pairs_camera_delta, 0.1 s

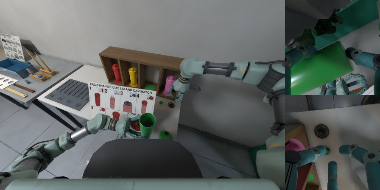R 224 12 638, -1 63 78, -83 43 -36, 28, tips 0 -22 147, 19 11 146, -19 11 147. L 18 178 465, 98 16 -14, 0 67 74, 58, tips 0 33 146, 33 -20 146, -33 -21 146. Base. Head 0 48. Camera 1444, 0 -67 -75

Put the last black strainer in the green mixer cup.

R: position x=+25 y=+13 z=+57 rotation rx=-0.6 ry=+11.0 rz=+11.6 grip=+1 thumb thumb_x=+0 thumb_y=+0 thumb_z=+0 index index_x=+0 index_y=+0 index_z=+0 middle middle_x=+0 middle_y=+0 middle_z=+0 | L: position x=+0 y=+0 z=+0 rotation rx=+0.0 ry=+0.1 rz=+0.0 grip=-15 thumb thumb_x=+0 thumb_y=-11 thumb_z=-3 index index_x=-38 index_y=+10 index_z=-15 middle middle_x=+38 middle_y=+11 middle_z=-17 | head pan=+0.1 tilt=+0.0
